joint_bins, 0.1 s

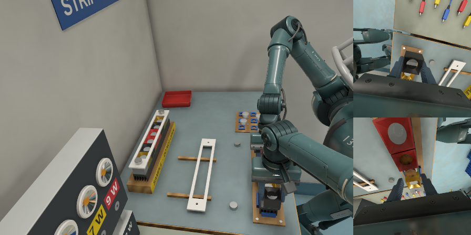R joints 144 17 -122 120 -38 37 164, 320 43 91, 2 42 -91, -100 6 0, 46. L joints 150 41 -125 123 -49 78 150, 328 163 121, 0 -1 -100, 100 -7 0, 42. Torso joints 220. Base. Camera 440 645 715, 19 -81 -56, -98 -15 -12

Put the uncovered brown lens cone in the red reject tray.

129 124 123 129 131 121 125 107 128 128 128 128 128 128 128 74 128 128 128 128
